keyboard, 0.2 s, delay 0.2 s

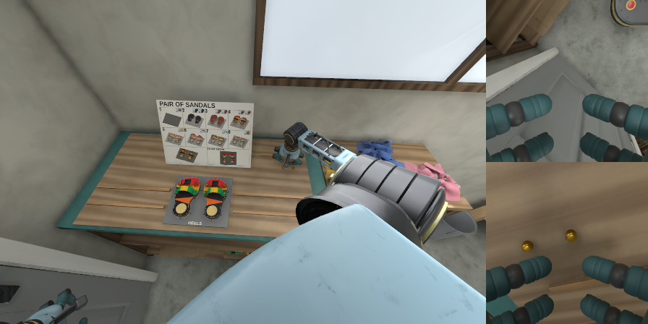R 208 662 507, 7 98 20, -95 0 32, 21, tips 19 -19 109, 19 19 109, -19 19 109, -19 -19 109. L -429 603 -54, -11 98 13, 63 17 -76, 22, tips 19 19 109, 19 -19 109, -19 -19 109, -19 19 109. Base. Head -40 53. Camera 1564, 0 80 60, 100 0 0

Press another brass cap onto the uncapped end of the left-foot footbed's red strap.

R> a2 f8 w2 x1 L> x1
